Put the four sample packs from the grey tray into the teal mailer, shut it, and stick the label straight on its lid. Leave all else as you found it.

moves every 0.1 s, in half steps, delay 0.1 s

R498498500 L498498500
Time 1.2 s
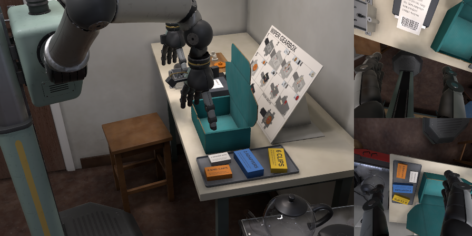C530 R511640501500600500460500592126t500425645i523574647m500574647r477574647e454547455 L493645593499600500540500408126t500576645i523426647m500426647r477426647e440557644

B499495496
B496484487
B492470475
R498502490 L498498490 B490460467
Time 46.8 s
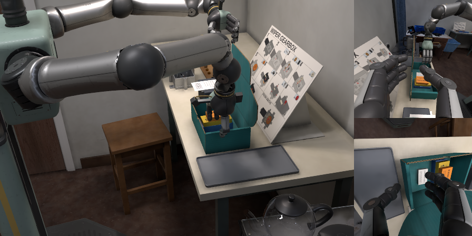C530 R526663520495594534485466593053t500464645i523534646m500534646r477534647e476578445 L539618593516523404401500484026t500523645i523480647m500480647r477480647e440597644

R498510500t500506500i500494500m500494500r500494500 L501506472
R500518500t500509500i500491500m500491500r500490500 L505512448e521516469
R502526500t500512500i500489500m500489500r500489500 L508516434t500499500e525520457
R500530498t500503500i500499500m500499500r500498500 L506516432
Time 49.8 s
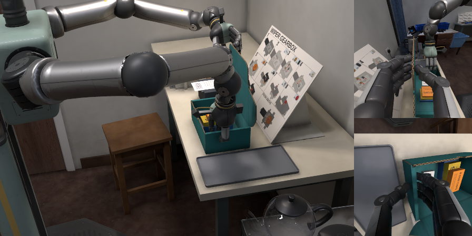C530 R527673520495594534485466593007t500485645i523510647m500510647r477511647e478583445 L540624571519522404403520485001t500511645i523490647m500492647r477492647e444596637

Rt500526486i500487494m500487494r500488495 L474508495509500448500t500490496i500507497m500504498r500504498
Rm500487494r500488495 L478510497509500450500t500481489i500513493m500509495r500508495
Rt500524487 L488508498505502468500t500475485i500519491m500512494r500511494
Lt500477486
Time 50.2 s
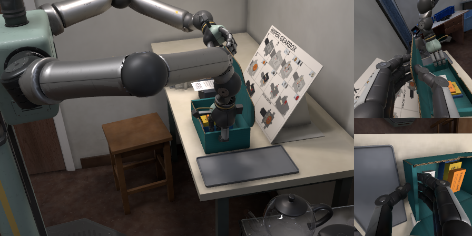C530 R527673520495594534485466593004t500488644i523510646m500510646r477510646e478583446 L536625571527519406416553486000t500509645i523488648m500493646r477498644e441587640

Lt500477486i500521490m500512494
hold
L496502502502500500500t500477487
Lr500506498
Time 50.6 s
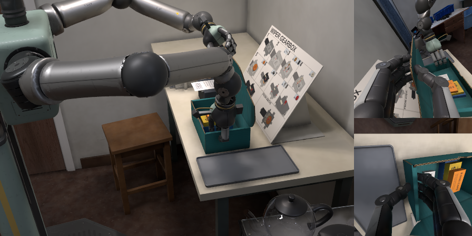C530 R527673520495594534485466593004t500488644i523510646m500510646r477510646e478583446 L536625571527518405417555487000t500509644i523488648m500493646r477499643e442587638

L498502502
hold
hold
R498498502
R498500504
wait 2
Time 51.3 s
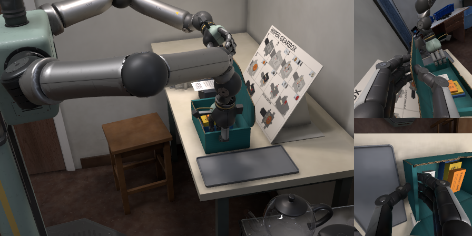C530 R527673520495594534485466593004t500488644i523510646m500510646r477510646e478583446 L536625571527518406417555487000t500509644i523488647m500493646r477499644e442586638

hold
L502502500500500510500t500487493i500512495m500507497r500504498
L506502500499500520500t500499500i500501500m500501500r500501500
Rt500523488i500486494m500486494 L508500502497500526500t500501500i500499500m500499500r500499500
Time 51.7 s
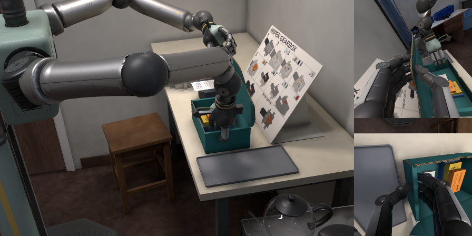C530 R527673520495594534485466593004t500488644i523510646m500510646r477510646e478583446 L536625571526519406415551487000t500509644i523488647m500493646r477498644e442587638

L510500502495500532500
L512498500495500534500t500500499i500500499m500499500r500499500
L512498502495500534500t500501500i500499500r500499500
L512496504495500530500t500504500i500496500m500496500r500495500
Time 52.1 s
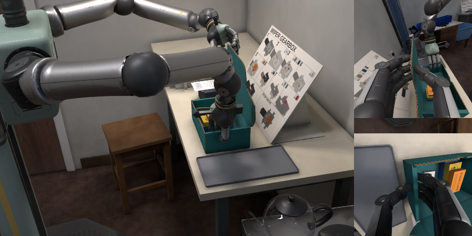C530 R527673520495594533485466593004t500488644i523510646m500510646r477510646e478583446 L539624571521522405405529485002t500511645i523487647m500491646r477497645e444593636

L510494506495500528500t500510500i500493500m500491500r500487501
L505492520495500524500t500514500i500492499m500488500r500484501
L497488538497500520500t500509500i500495499r500486502
L492484560496498516500r500492501
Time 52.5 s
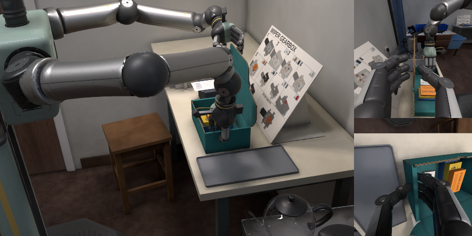C530 R527673520495594534485466593004t500488644i523510646m500510646r477510646e478583446 L541624574517523404402509485019t500520645i523480647m500483646r477484645e446601633

L488480574496498516500
L486480574497496522500
L486484564495492536500
L489490536488486564500
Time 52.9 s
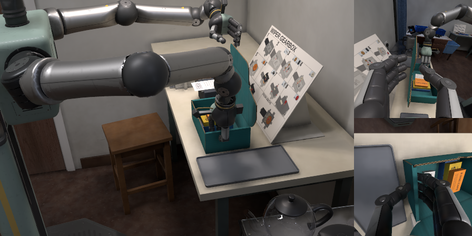C530 R527673520495594534485466593004t500488644i523510646m500510646r477510646e478583446 L540620590516523404402492482026t500523645i523479647m500479646r477479646e444603637

L494494510485480590500
L496496500483476603500
L496498498483476605500
L496500500483474605500
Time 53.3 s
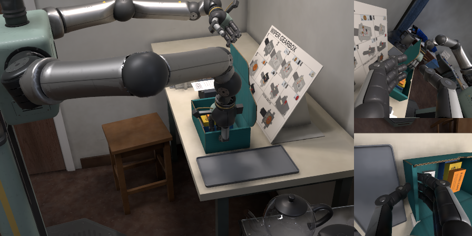C530 R527673520495594534485466593004t500488644i523510646m500510646r477510646e478583446 L540619593515522404433431473026t500523645i523479647m500479646r477479646e441600641

L496498500483474607500
L496496500483476607500
L496498500483476605500
L496500498483476605500
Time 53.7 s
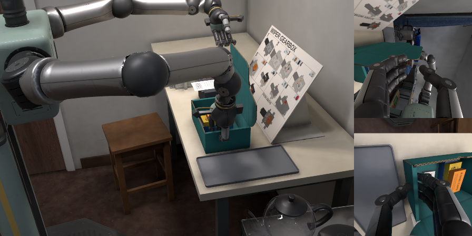C530 R527673520495594534485466593004t500488644i523510646m500510646r477510646e478583446 L539619593515522404509403479026t500523645i523479647m500479646r477479646e440597644

L496498500483476605500
L496498500485476604500
L496498500485474606500
L496500498483474607500e523494461
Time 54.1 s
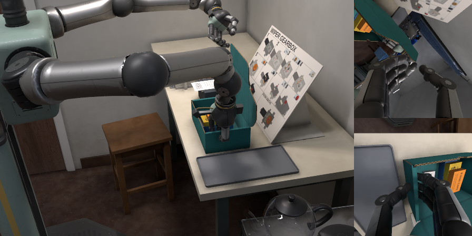C530 R527673520495594534485466593004t500488644i523510646m500510646r477510646e478583446 L540619593515522404572431495026t500523645i523479647m500479646r477479646e441596642

L496500500483476605500
Rt500522489m500486493r500487494 L494498498483476605500
L494498498483476607500
L494498498481476607500
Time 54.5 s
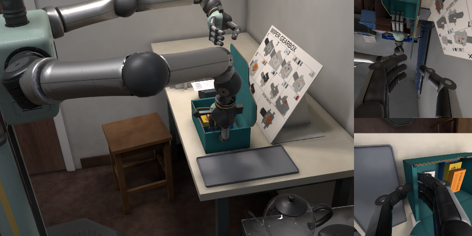C530 R527673520495594534485466593004t500488644i523510646m500510646r477510646e478583446 L540619593516523404597515519026t500523645i523479647m500479646r477479646e445594635

L496498498483476605500
L496500500483476605500
L494498498483476605500
L492500498481476607500e506508492
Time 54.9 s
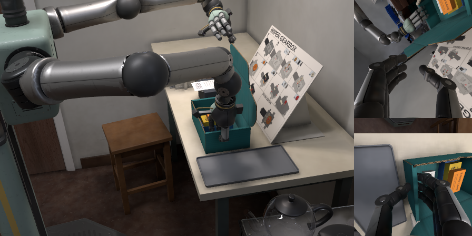C530 R527673520495594534485466593004t500488644i523510646m500510646r477510646e478583446 L540619593515523404552581527026t500523645i523479647m500479646r477479646e449594626

L492498500481476607500e500506500
L494500502483476605500e502506502
L494500498483474605500
L494498498483474607500e502504498
